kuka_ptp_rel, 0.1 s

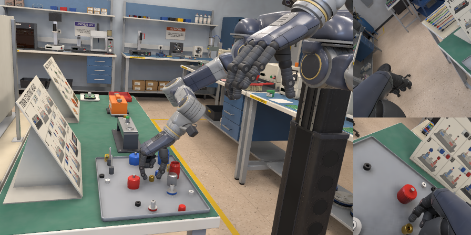R joints 24 53 -99 100 16 -82 82, 451 -13 883, 0 0 -100, 100 0 0, 14, tips 15 26 124, 15 68 125, 7 43 74, -10 41 66, -21 39 59. L joints 94 89 -45 112 94 -97 18, 361 381 1226, 0 0 -100, -100 0 0, 96, tips 15 12 123, 21 -106 124, 4 -106 125, -13 -107 122, -28 -104 102. Torso joints 641. Base. Camera 664 867 1314, -29 -92 -26, -96 28 8

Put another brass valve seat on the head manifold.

R: GRIP(7.2)
